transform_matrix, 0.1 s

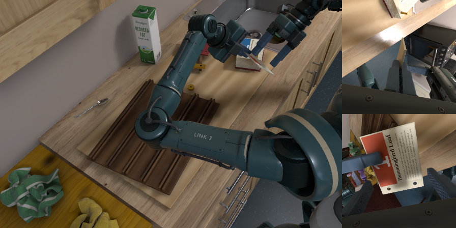R 413 21 212, 0 70 -71, 0 -71 -70, 101. L 458 62 217, 0 -71 -71, -1 -71 71, 2. Base. Camera -187 559 878, 61 -22 -76, -43 -90 -8
right matrix: 1.000 -0.003 0.000 0.413 -0.002 -0.711 0.703 0.021 -0.002 -0.703 -0.711 0.212; gripper: 0.101
left matrix: 1.000 -0.009 0.003 0.458 -0.004 -0.708 -0.706 0.062 0.009 0.706 -0.708 0.217; gripper: 0.002
base: 0.000 0.000 0.000

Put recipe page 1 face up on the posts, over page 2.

right matrix: 1.000 0.005 -0.002 0.412 0.005 -0.704 0.710 0.028 0.002 -0.710 -0.704 0.204
left matrix: 1.000 -0.009 0.003 0.458 -0.004 -0.709 -0.705 0.063 0.009 0.705 -0.709 0.217; gripper: 0.000
